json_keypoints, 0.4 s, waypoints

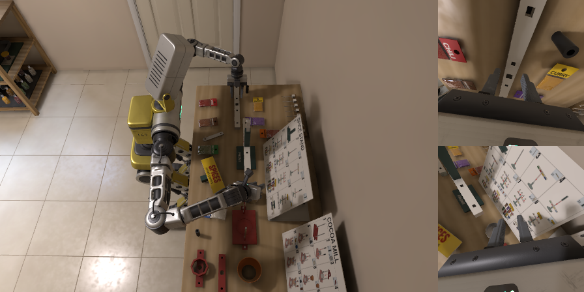R 445 -353 217, 55 52 -66, 83 -44 34, 26. L 390 298 56, -2 -34 -94, 100 -4 -1, 44. Base. Camera 310 -916 1402, -2 54 -84, 100 -2 -4
{"right": {"points": [379.2, -415.0, 295.8, 426.2, -342.9, 209.0, 464.4, -363.4, 224.9]}, "left": {"points": [392.3, 339.6, 168.5, 422.1, 297.2, 55.5, 357.7, 299.6, 56.0]}, "base": [0.0, 0.0, 0.000]}

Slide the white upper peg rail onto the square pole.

{"right": {"points": [379.3, -414.9, 295.7, 426.3, -342.8, 208.9, 464.4, -363.3, 224.8]}, "left": {"points": [393.2, 336.8, 127.8, 423.7, 295.1, 14.8, 359.3, 297.5, 14.9]}}
